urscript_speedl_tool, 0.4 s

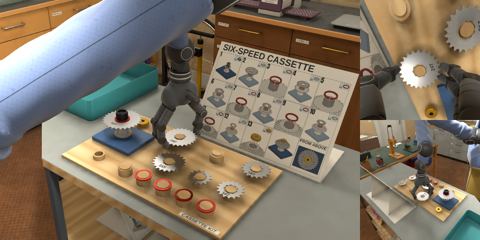R 5 648 1068, 0 100 -1, -86 0 -51, 93, tips 0 -60 176, 15 56 178, -15 56 178. Base. Camera 691, 0 49 87, 100 -1 0

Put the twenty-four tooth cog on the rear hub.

speedl(in_tool([-0.010, 0.014, -0.081, -0.01, -0.05, 0.00]), a=5)
rq_move(124)
set_thumb([0.000, 0.000, 0.000])
set_index([0.000, 0.000, 0.000])
set_middle([0.000, 0.000, 0.000])
set_base([0.000, 0.000, 0.000])
